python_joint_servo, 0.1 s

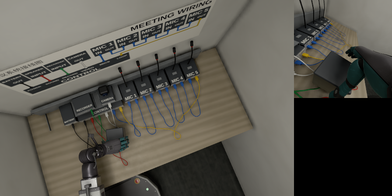R joints 13 84 23 -38 -77 103, 560 -235 173, 20 -4 -98, -28 -96 -1, 93, tips 14 -23 115, 21 117 111, 4 118 115, -12 118 111, -29 113 89. Torso joints 699. Base. Camera 497 -411 1404, 17 -7 -98, -42 -91 0
arm.servo_j([0.234, 1.468, 0.023, -0.660, -1.351, 1.797])
arm.gripper.move(0.093)
arm.move_thumb(0.014, -0.023, 0.115)
arm.move_index(0.021, 0.117, 0.111)
arm.move_middle(0.004, 0.118, 0.115)
arm.move_ring(-0.012, 0.118, 0.111)
arm.move_little(-0.029, 0.113, 0.089)
torso.move(0.699)
base.move(0.000, 0.000, 0.000)

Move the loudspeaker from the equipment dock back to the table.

arm.servo_j([0.235, 1.511, 0.014, -0.655, -1.384, 1.769])
arm.move_thumb(0.016, -0.023, 0.116)
arm.move_little(-0.028, 0.113, 0.089)
